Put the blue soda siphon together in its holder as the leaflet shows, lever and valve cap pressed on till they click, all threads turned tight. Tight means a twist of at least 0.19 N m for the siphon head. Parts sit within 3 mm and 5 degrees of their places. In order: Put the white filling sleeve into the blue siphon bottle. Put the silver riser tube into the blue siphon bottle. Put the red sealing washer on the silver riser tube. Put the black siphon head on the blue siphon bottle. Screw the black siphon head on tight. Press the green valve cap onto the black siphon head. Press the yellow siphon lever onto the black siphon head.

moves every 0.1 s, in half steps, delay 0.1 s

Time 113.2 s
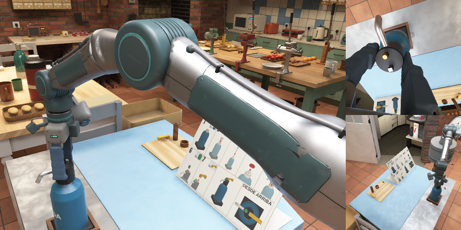C523 R426622420500600500494500600061e495523362

hold
R502490500
R502478501
R504460501
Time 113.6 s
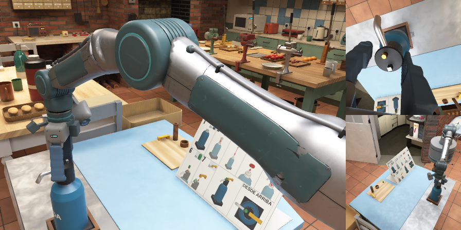C523 R426621420500600500494500600064e495523362

R504446499500500500462
R503440497
R503442497
R505458495
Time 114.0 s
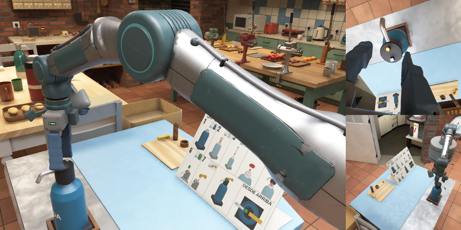C523 R426610420500600500494500600056e497518360

R503474495
R503488495
hold
hold
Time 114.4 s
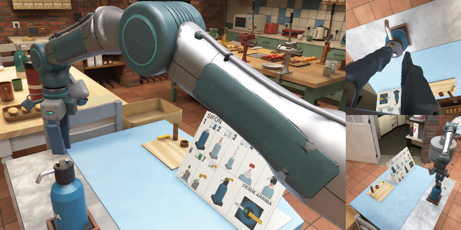C523 R426605420500600500494500600026e497517360

hold
B497500501
B491499502
B483499503
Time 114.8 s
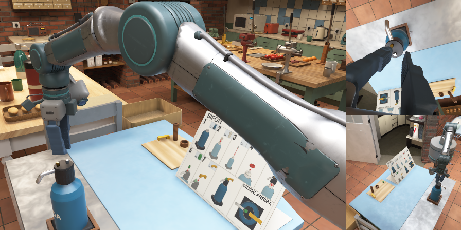C523 R427606420500600500494500600026e498517360

B476498505
B470498506
B463497508
B457497509
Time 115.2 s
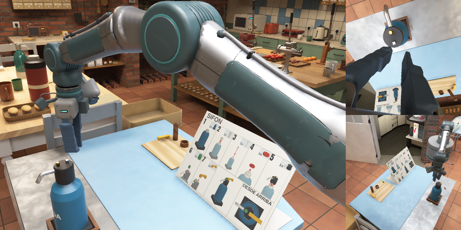C523 R435605423500600500493500600026e505517364

B452496510
B447496511
B442496512
B438495513
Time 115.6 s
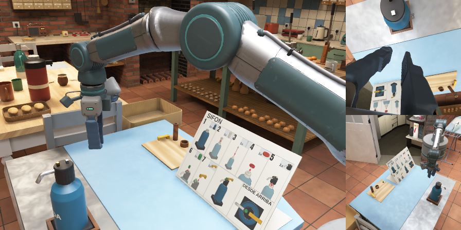C523 R452606430500600500489500599026e526517374

B434495513
B431495514
B429494515
B428494515
